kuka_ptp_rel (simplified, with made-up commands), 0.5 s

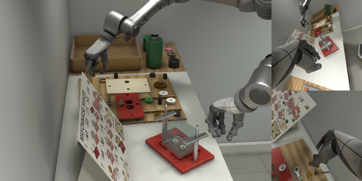R joints 57 82 -71 87 80 -36 22, 704 -558 169, 2 0 -100, 100 7 2, 12, tips 16 31 122, 18 71 124, 6 47 80, -11 44 71. L joints 60 45 -39 99 93 -80 -29, 653 115 248, 0 1 -100, -6 100 1, 14, tips 16 -35 134, 25 -66 135, 6 -66 135, -11 -66 131. Torso joints 813. Base. Camera 1401 765 925, -49 -72 -49, -83 56 0

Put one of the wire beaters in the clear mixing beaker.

R: PTP_REL {A1 0.72, A2 -4.08, A3 -0.37, A4 -14.23, A5 14.75, A6 0.29, A7 -19.02}
R: GRIP(12.2)
L: PTP_REL {A1 0.06, A2 0.14, A3 0.13, A4 0.19, A5 0.13, A6 -0.09, A7 0.14}
L: GRIP(14.2)
SET_torso({t1 -1.7})
